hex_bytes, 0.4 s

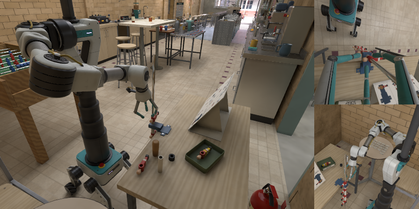R -42 551 836, 10 93 34, 77 -29 56, 44, tips 0 -28 199, 24 14 199, -25 14 199. Base. Camera 661, 1 50 86, 100 -2 0

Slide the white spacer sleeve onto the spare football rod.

4D15F16698E6754771BF9800800800800800800800800800800800800
